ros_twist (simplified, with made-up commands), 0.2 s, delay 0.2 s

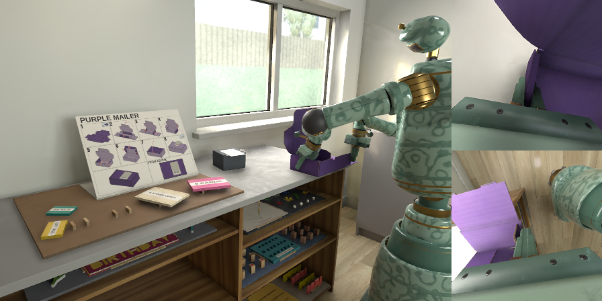R 378 -164 36, 8 10 -99, -99 11 -7, 0. L 528 113 28, 48 -6 -88, -11 -99 0, 9. Base. Camera -157 1382 440, 66 -72 -23, -74 -68 1

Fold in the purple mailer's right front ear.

right_twist: {linear: {x: 0.096, y: 0.072, z: 0.006}, angular: {x: -0.02, y: 0.06, z: 0.01}}
right_gripper: {position: 0.000}
left_twist: {linear: {x: 0.000, y: 0.000, z: 0.000}, angular: {x: 0.00, y: 0.00, z: 0.00}}
left_gripper: {position: 0.000}
cmd_vel: {linear: {x: 0.000, y: 0.000}, angular: {z: 0.00}}
